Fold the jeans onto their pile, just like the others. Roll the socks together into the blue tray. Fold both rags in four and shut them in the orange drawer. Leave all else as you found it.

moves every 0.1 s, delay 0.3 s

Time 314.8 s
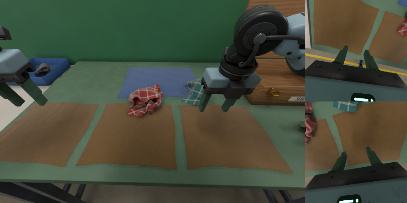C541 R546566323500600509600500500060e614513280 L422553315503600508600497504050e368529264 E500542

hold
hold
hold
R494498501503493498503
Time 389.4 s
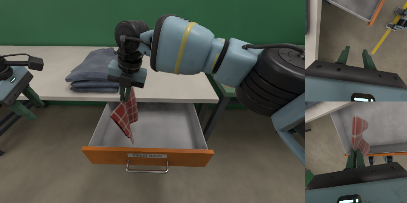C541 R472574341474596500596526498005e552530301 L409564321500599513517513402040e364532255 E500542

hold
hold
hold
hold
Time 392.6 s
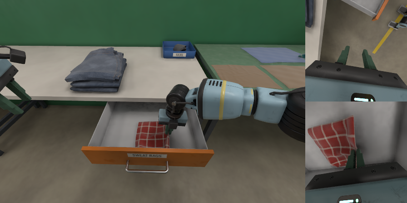C541 R521623340493600500600507498005e588548299 L404563322500599514518513402040e363531254 E500542

R514504500
hold
hold
R500500500
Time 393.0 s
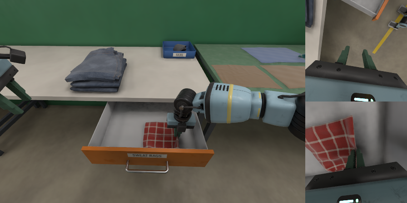C541 R531627340500600500600500498005e592547298 L404563322500599514518513402040e363531254 E500542

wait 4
R501500501
hold
R500500500
hold
R502501500
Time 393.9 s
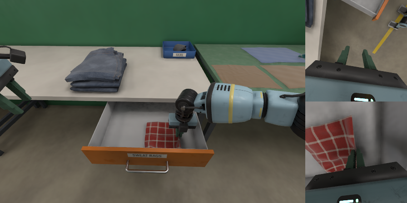C541 R531627340500600500600500498005e592547298 L404563322500599514518513402040e363531254 E500542

R505502500
R507502500
R507501500
R505501499500500500515
R504501499500500500505
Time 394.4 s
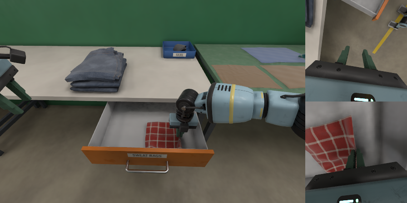C541 R533627340500600500600500498005e593548297 L404563322500599514518513402040e363531254 E500542

R504500500500500500515
R504499500
R504498500500500500516
R505497500
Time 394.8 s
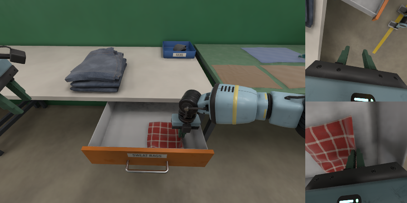C541 R535628340500600500600500498005e595548297 L404563322500599514518513402040e363531254 E500542

R507496500
R508495500
R507493500
R505492500
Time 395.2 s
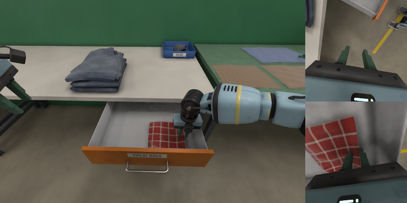C541 R537627340500600500600500498021e597547296 L404563322500599514518513402040e363531254 E500542

R503489500500500500504
R501486501
R499481501
R497477500
